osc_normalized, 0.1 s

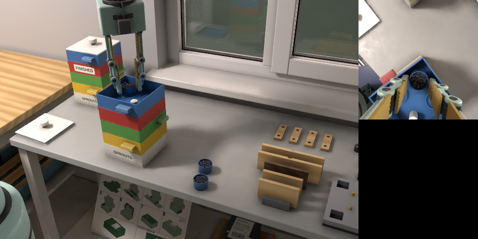R 559 -93 216, 0 0 -100, 67 -74 0, 47. Base. Camera -321 -714 739, 76 39 -52, 44 -90 -3

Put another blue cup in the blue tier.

[-0.001, 0.000, 0.100, 0.000, 0.000, 0.000, 0.47, 0.000, 0.000, 0.000]
